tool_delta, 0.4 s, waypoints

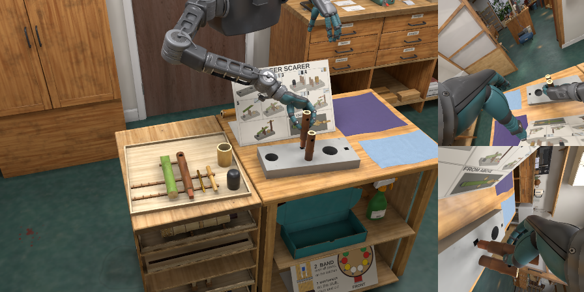R 306 913 1392, 26 63 -74, 94 2 35, 24, tips 15 27 124, 21 65 125, 4 66 125, -13 63 121. L 367 626 1570, 0 100 0, -54 0 84, 96, tips 15 12 123, 21 -106 124, 4 -106 125, -13 -107 122. Base. Camera 1786, -1 58 81, 100 2 0

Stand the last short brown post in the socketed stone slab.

R504500500500500500485t500517495i499491498m500496498r500497500 L500500500 B500500500
